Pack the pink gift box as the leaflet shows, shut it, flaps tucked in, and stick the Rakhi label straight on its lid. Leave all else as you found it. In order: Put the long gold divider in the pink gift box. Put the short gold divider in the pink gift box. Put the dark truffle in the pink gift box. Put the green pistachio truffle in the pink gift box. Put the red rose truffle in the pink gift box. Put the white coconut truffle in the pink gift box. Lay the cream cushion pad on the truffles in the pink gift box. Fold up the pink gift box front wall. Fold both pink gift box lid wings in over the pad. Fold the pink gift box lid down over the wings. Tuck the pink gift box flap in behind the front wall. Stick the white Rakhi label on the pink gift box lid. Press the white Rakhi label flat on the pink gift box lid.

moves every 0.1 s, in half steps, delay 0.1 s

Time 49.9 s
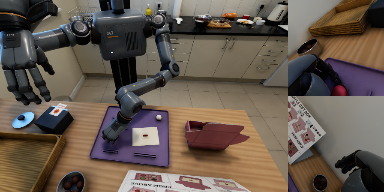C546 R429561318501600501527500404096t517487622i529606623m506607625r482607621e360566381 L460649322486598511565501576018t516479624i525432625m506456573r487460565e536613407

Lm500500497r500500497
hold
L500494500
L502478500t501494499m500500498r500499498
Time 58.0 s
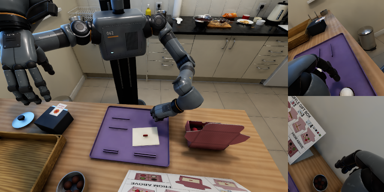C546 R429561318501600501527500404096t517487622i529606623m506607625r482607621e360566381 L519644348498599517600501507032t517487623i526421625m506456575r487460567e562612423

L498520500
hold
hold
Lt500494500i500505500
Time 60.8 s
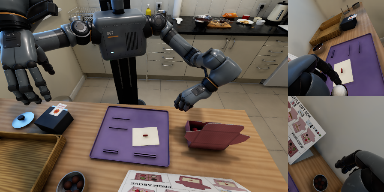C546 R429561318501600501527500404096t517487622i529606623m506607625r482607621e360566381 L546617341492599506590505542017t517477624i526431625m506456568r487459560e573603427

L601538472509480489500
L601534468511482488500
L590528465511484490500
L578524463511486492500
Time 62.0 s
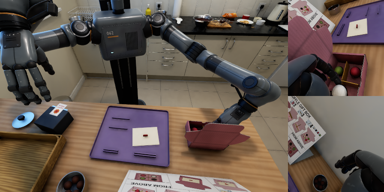C546 R429561318501600501527500404096t517487622i529606623m506607625r482607621e360566381 L583631329500598520577487563017t517477624i526431625m506456568r487459560e568588412

L500530500
L500542502
L502546502
L500544500
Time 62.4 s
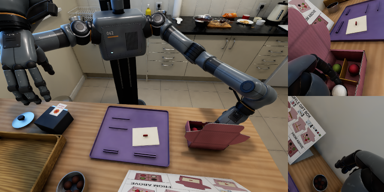C546 R429561318501600501527500404096t517487622i529606623m506607625r482607621e360566381 L583637329500598520577487563017t517477624i526431625m506456568r487459560e567590412

L500538500
L502528502
L502522502t501496499i499504499
Lt500499500i500501500
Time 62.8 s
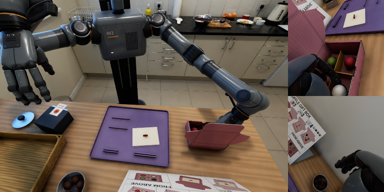C546 R429561318501600501527500404096t517487622i529606623m506607625r482607621e360566381 L584645329500598520577487563017t517477624i526431625m506456568r487459560e565592411

L500502500t500501500i500499500
Lt500501500i500499500
Lt500502500i500498500
hold
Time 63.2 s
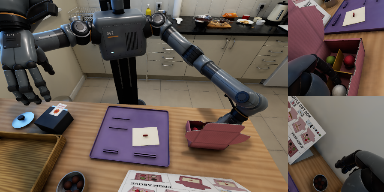C546 R429561318501600501527500404096t517487622i529606623m506607625r482607621e360566381 L584647329500598520577487563019t517478624i526430625m506456568r487459560e565592410

hold
hold
L500484500t500502500
L498466498
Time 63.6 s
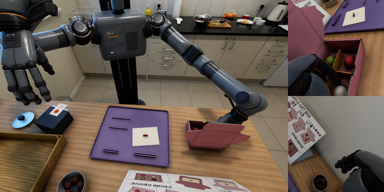C546 R429561318501600501527500404096t517487622i529606623m506607625r482607621e360566381 L584647329500598520577487563021t517479624i526428625m506456568r487459560e565592410

L498444500t500501500
L498432502m500500502r500501502
L499436506t500499500m500500504r500501504
L499452506m500500505r500501505
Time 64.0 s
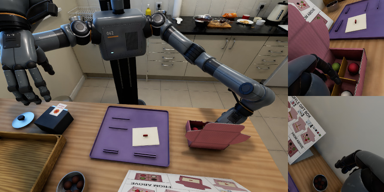C546 R429561318501600501527500404096t517487622i529606623m506607625r482607621e360566381 L584638329500598520577487563022t516480624i526428625m506456568r487459560e567590412

L503476504m500500504r500500504
L500492500m500500503
Lr500500502
hold
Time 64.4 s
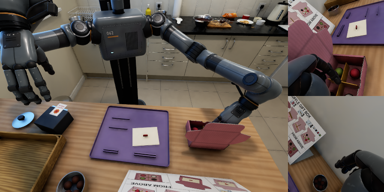C546 R429561318501600501527500404096t517487622i529606623m506607625r482607621e360566381 L583629330500598520577487563021t517480624i526428625m506456574r487460566e569589413

hold
Lt500503500i500495501m500500504
Lt500513502i501484502m500497521
Lt500525500i502476500m500476541
Lt501527498i503472497m500445543
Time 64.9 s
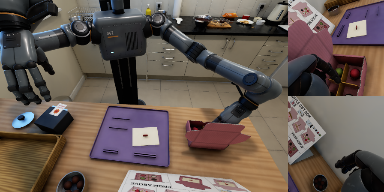C546 R429561318501600501527500404096t517487622i529606623m506607625r482607621e360566381 L583629330500598520577487563028t516484624i526422626m506457581r487460567e569589413

Lt501521497m500446528
hold
Lm500482500
hold
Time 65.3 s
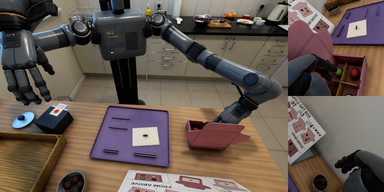C546 R429561318501600501527500404096t517487622i529606623m506607625r482607621e360566381 L583629330500598520577487563096t517512622i529395624m506402625r487460567e569589413

L500500502500498500500t500498501i500502501m500497500
L493494505500494500500m500501500
L485488510500490500500i500505501m500502500e520514530
L478488515500488500500t499496501m500504500
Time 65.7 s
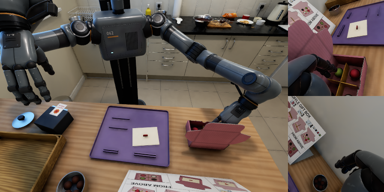C546 R429561318501600501527500404096t517487622i529606623m506607625r482607621e360566381 L583629330500598520575487565096t517511622i529396624m506395625r487460567e570590414

L470490518500488500500t499495501i500501500m500501500r500500499
L462494517500486502500t500493502i500500501m500502500r500500497
L458498516498486502500t500496501i500505500m500504500r500501500
L452498517498484500500t500498500i499505500r500500501
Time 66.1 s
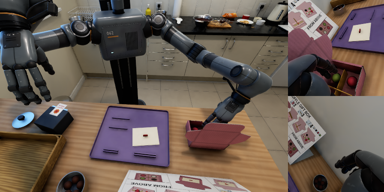C546 R429561318501600501527500404096t517487622i529606623m506607625r482607621e360566381 L577627333499598520570487570093t517507623i529399625m506397625r487460566e574595423

L446498516500484500500t500498499i500505499m500506500
L439500514500484500500i500503499
L437504513498482500500t500495500i500504500m500506500
L435504509498482500500t500496500i499506500
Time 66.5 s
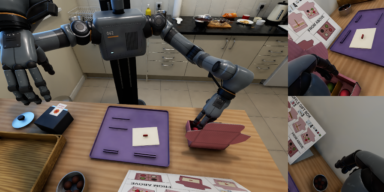C546 R429561318501600501527500404096t517487622i529606623m506607625r482607621e360566381 L564627337496598518559487580081t517502624i528405625m506404625r487460567e575602430

L430504508498482498500t500493500i499506500m500507500
L430504504498482498500t500496500i500505500
L430506502496482499500t500495500i499505500m500507500
L429508500495482497500t500496500i499506500
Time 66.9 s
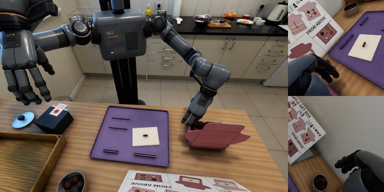C546 R429561318501600501527500404096t517487622i529606623m506607625r482607621e360566381 L550628338495599516547488587068t517496624i527412625m506411625r487460567e574607434

L431508495495482497500t500494500m500505500
L432508493495480497500t500491500i500505500m500505500
L430508490495480497500t500495500i500505500m500505500
L431508485495480497500t500492500i500505500m500505500
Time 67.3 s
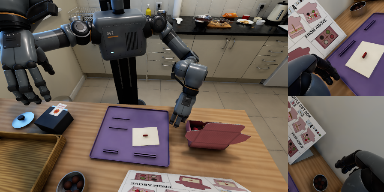C546 R429561318501600501527500404096t517487622i529606623m506607625r482607621e360566381 L534629337496599512533490594056t517490624i527418625m506417625r487460567e570612434

L433510483493480495500t500495500i500505500m500505500
L434510479493478495500i500505500m500505500
L436512477493478495500t500495500i500505500m500506500
L441516470491476495500i500505500m500506500
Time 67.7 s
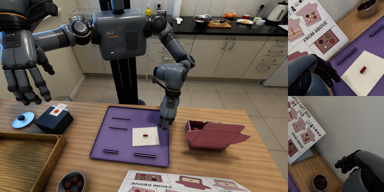C546 R429561318500600501527500404096t517487622i529606623m506607625r482607621e360566381 L521631334497600508519493598044t517483624i526424625m506422625r487460567e564615428

L447520467492474497500t499496500i500505500m500506500
L462526473494478497500t499496500i500505500m500506500
L479526481494484497500t500495500i500504500m500505500
L493518491496490499500t500495500i500503500
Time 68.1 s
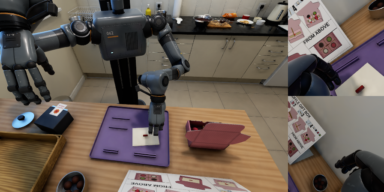C546 R429561318501600501527500404096t517487622i529606623m506607625r482607621e360566381 L508636326500600502499498600031t517478624i526431625m506430625r487460567e555618422

Lt500495499m500503499r500500499
Lt500498500m500501500r500500501
Lr500500501
L498500500m500499500r500500501
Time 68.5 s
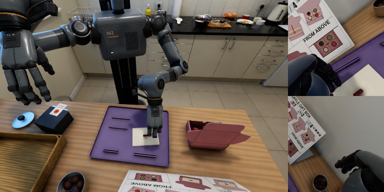C546 R429561318501600501527500404096t517487622i529606623m506607625r482607621e360566381 L507638325500600500494500600023t517473624i525433625m506434625r487460567e553619422

L488508500
L476516499r500500499
L470528500
L468538500
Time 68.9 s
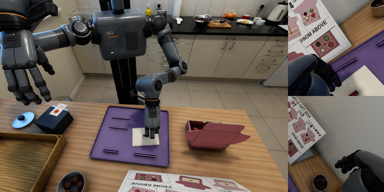C546 R429561318501600501527500404096t517487622i529606623m506607625r482607621e360566381 L504641325500600500494500600023t517473624i525434625m506433624r487460567e552619421

L480540501498498500500
L494532501
L500518500
L500506500
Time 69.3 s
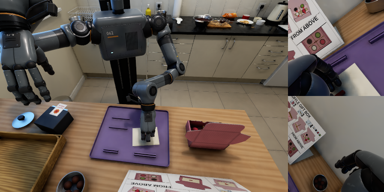C546 R429561318501600501527500404096t517487622i529606623m506607625r482607621e360566381 L500648325500600499493501600023t517473624i525434625m506433624r487460566e549622422

hold
Lt500496500i500502500m500503500
Lt500494500i500505500m500505500
Lt500494500
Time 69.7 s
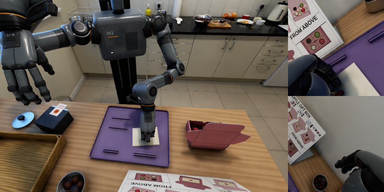C546 R429561318501600501527500404096t517487622i529606623m506607625r482607621e360566381 L500649325500600499494501600020t517471624i525434625m506435624r487460566e549622422

Lt500494500i500505500m500505500
Lt500494500i500505500m500505500
Lt500494500i500505500m500505500
Lt500494500i500505500m500505500
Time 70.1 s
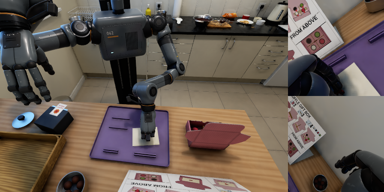C546 R429561318501600501527500404096t517487622i529606623m506607625r482607621e360566381 L500649325500600499494501600007t517464624i525441625m506441625r487460566e549622422

Li500505500m500505500
Lt500496498i500501499m500501499
Lt501492497i500503499m500502498r500500498
Lt501491497m500502498r500500497
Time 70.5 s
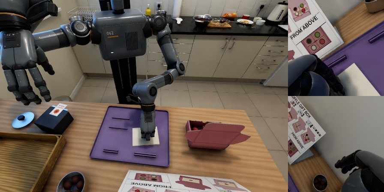C546 R429561318501600501527500404096t517487622i529606623m506607625r482607621e360566381 L500649325500600499494501600003t517463625i524443625m506443625r487460566e549622422

Li500504499m500504499r500500497
Lr500500497
Lm500504498r500500497
hold
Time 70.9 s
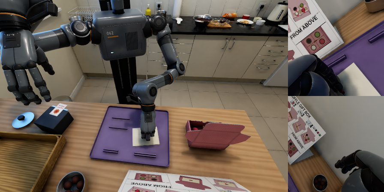C546 R429561318501600501527500404096t517487622i529606623m506607625r482607621e360566381 L500649325500600499494501600002t517461624i524443625m506443625r487460563e549622422

L500498500r500500497
L500482502
L502462502
L504438501500502500500m500503499r500499499
